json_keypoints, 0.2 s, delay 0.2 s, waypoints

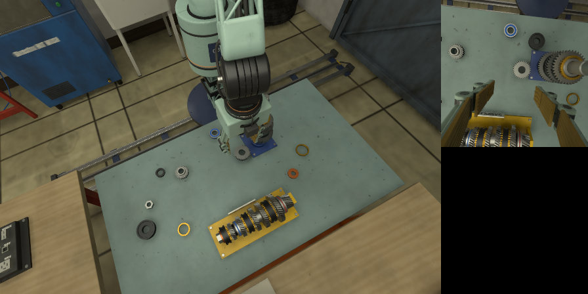R 718 -205 958, -6 2 -100, 5 100 2, 92. Camera 1006 -376 1618, -42 14 -90, 45 89 -7
{"arm": {"points": [724.8, -207.9, 1077.8, 715.1, -260.9, 956.9, 720.4, -149.2, 959.2]}}

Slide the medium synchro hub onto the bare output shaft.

{"arm": {"points": [740.9, -299.5, 1053.7, 728.7, -355.1, 934.2, 735.8, -243.5, 933.9]}}
